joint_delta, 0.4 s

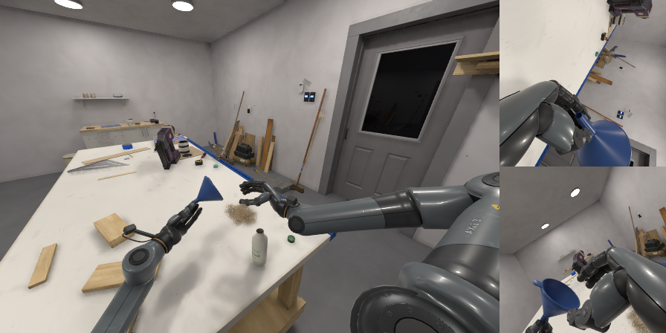R joints 84 120 -110 136 114 34 46, 543 -335 273, 63 75 -17, 76 -57 30, 45, tips 17 16 123, 26 77 125, 6 77 124, -15 78 121. L joints 37 6 -34 68 -77 17 -110, 648 -183 229, 16 -85 50, -71 26 66, 4, tips 16 -37 123, 25 -62 125, 6 -52 123, -13 -52 121. Torso joints 677. Camera 125 -55 598, 74 -54 -40, -59 -81 0

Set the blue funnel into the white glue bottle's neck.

R506504508509549494471500t500500500i500500500m500501500r500500500 L491489504504506487507496t505478491i498520492m500501499r500500500
